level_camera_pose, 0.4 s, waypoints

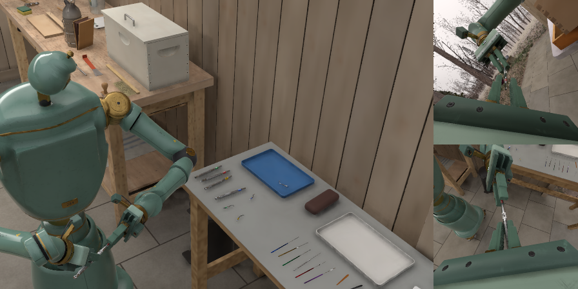R -324 1050 959, 40 74 55, 89 -18 -41, 9. L -288 1066 1028, -42 -7 -90, -36 93 9, 18. Camera 1291, 1 57 82, 100 -2 0
R419763490540574555589482459009 L428766507458493410464593509018

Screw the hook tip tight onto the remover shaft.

R419763490540574555589482459000 L428766507457493410465593509000
